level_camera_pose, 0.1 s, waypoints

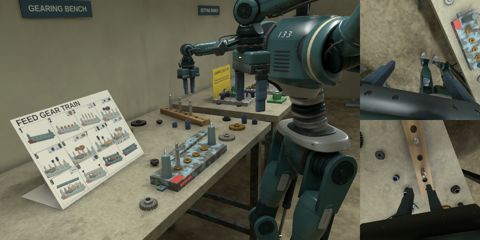R 29 323 1500, 0 100 -1, 79 0 62, 30. L 160 184 706, 0 100 0, -19 0 98, 110. Base. Camera 492, -2 30 95, 100 6 0
R507581625500600499579500562030 L540546427500600500481500598110 B500500500

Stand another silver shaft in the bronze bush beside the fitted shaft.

R508584630500600500579500561030
